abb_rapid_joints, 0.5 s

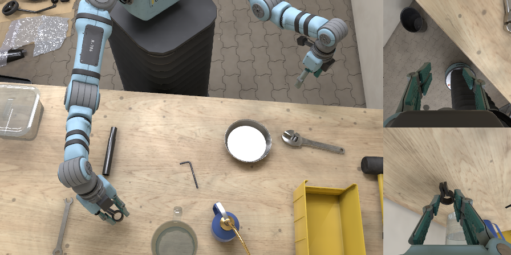R joints 56 46 49 -142 93 146, 504 -541 68, 37 3 -93, -11 99 -1, 30. L joints 69 0 46 0 -115 0, 552 212 76, 0 0 -100, 0 -100 0, 70. Torso joints 345. Camera 774 -507 1081, -30 27 -91, 65 76 1
T_ROB_R: MoveAbsJ [55.7,45.5,48.6,-142.0,93.1,145.7], vmax, fine, tool0;
T_ROB_R: g_MoveTo 30.4;
T_ROB_L: MoveAbsJ [68.7,0.0,46.1,0.0,-114.9,0.0], vmax, fine, tool0;
T_ROB_L: g_MoveTo 70.0;
Set_torso [345.1];

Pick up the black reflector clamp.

T_ROB_R: MoveAbsJ [50.5,45.6,68.5,-134.6,101.0,129.1], vmax, fine, tool0;
T_ROB_R: g_MoveTo 0.2;
T_ROB_L: MoveAbsJ [68.7,-0.1,46.0,-0.1,-114.8,0.1], vmax, fine, tool0;
T_ROB_L: g_MoveTo 27.0;
